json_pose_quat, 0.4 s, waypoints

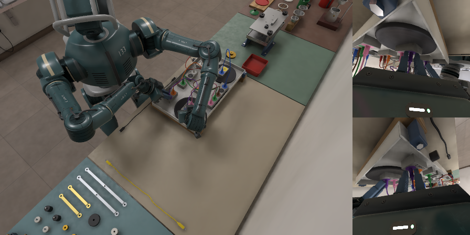R 255 189 80, 12 65 -75, -98 18 0, 16. L 382 227 75, -67 32 -67, -43 -90 0, 16. Base. Camera 821 -117 924, -44 28 -86, 54 84 0
{"right": {"position": [0.255, 0.189, 0.080], "rotation": [0.272, -0.598, 0.720, 0.224], "gripper": 0.016}, "left": {"position": [0.382, 0.227, 0.075], "rotation": [0.088, -0.892, 0.203, 0.395], "gripper": 0.016}, "base": [0.000, 0.000, 0.000]}

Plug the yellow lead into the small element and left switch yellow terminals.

{"right": {"position": [0.252, 0.172, 0.100]}, "left": {"position": [0.399, 0.219, 0.093]}}
